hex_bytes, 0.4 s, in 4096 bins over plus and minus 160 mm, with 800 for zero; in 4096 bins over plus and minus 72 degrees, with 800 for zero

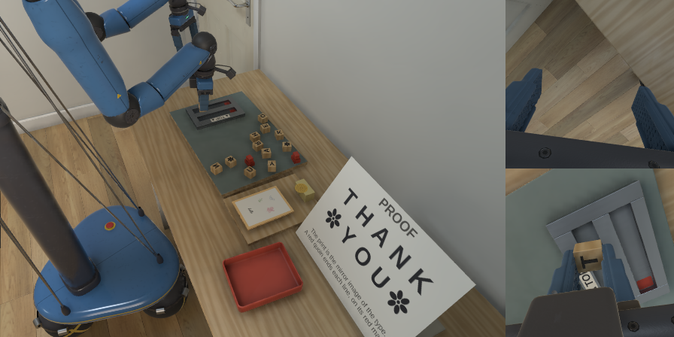R -170 728 1061, -11 99 7, -21 -10 97, 27. L -252 657 1365, 9 100 3, -44 7 -89, 94. Camera 817, 0 70 72, 100 0 0

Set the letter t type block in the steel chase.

80980F8357FC81E6B1FEE800800800800800800000
